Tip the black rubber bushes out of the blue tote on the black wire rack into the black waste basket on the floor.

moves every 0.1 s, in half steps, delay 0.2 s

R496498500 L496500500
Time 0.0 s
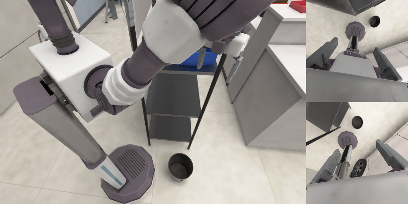C550 R551584353500600500571500430104e517507300 L466557409500600500571500430104e400491421

hold
R497498498502500501500
R497500493503500502500
R497500486507500504500
R495502481510500506500
R496504476516500508500
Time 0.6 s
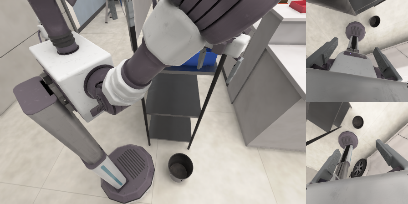C550 R551584352499600502571502430104e517507299 L466557409500600500571500430104e400491421

R494508475520498510500
R492512474520498512500e506538440
R488516477522496514500e507544439
R485520482527492514500e510558434
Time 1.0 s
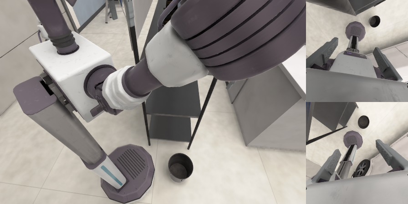C550 R551585348492599513572515432104e518513289 L466557409500600500571500430104e400491421

R482524487532490517500e515574429
R479528492535486519500e518584432
R474532501538484518500e523594439
R468534514541480518500
